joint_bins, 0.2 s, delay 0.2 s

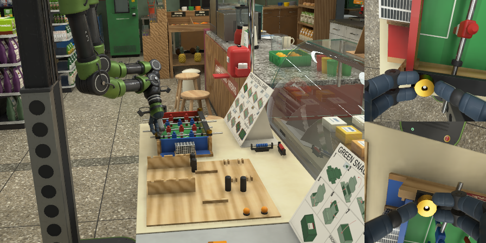R joints -50 3 81 -35 -104 -61, 357 15 890, 1 0 -100, -33 95 0, 18, tips 0 -18 129, 12 17 131, -12 17 131. L joints 40 -4 88 33 -107 57, 356 375 890, 1 0 -100, 6 -100 0, 19, tips 0 19 130, 12 -16 131, -12 -17 131. Torso joints 822. Base. Camera 340 -1878 1559, 6 95 -31, 100 -8 -4

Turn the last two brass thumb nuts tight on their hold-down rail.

124 112 146 114 176 64 46 128 127 128 128 128 128 128 128 128 134 113 142 145 176 189 49 128 128 128 128 127 128 128 127 128 128 128 128 128
